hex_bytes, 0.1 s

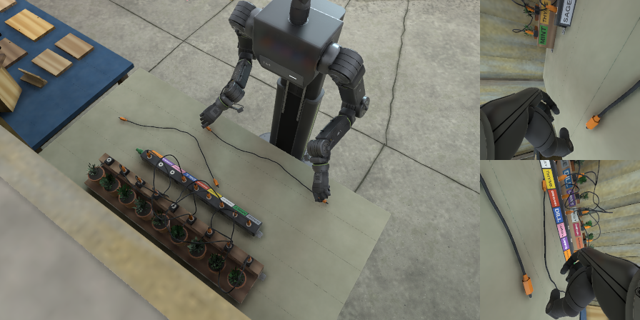R -153 1251 918, -51 83 23, -51 -7 -86, 17, tips 14 18 91, 14 59 92, 5 36 62, -8 33 56, -18 33 50. L 340 1250 555, 54 78 -32, 50 1 87, 15, tips 14 -20 91, 14 -59 92, 6 -37 62, -9 -34 55, -18 -33 50. Base. Camera 1314, 0 87 50, 100 0 0

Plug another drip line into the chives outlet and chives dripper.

8277EF83F80A7C17BFD6D7FF7EC80D7F28328197F37FA80780080D80D80080080082F819842800800800CCF800800800800800800800800800800800800800800800800800800
